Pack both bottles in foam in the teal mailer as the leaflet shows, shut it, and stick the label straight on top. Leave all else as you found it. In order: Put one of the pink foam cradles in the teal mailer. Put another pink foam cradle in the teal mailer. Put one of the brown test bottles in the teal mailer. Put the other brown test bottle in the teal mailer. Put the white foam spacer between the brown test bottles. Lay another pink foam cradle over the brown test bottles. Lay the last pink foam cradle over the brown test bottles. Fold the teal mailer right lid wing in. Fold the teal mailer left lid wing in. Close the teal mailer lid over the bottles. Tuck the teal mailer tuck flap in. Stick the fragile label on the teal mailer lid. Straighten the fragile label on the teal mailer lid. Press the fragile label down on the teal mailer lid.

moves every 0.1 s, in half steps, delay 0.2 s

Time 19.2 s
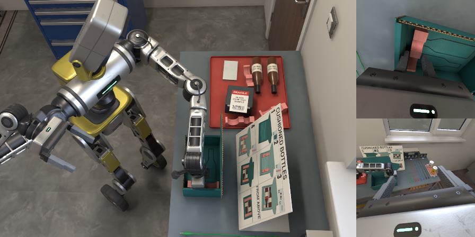C558 R417725361584540463476466409110e318750364 L499841384511599499506500600034e496781456

L508436539502496498500
L510456571502494498500
L514478597501494496500
L516488609501492496500e548504596
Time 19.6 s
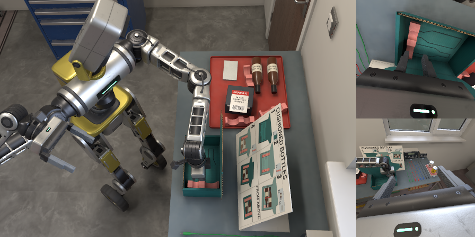C558 R417725361584540463476466409110e318750364 L500830395513599500503499600034e503775464

L516488611501492496500
L516488609501492496500
L516490609503492495500
L516490611503492495500
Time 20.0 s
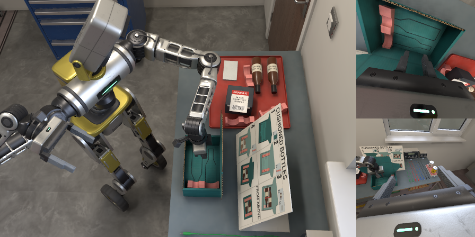C558 R417725361584540463476466409110e318750364 L503827415517599501498500600034e511775485

L514490611503492495500
L514490611501492496500
L518490609501492496500
L526490607503492495500
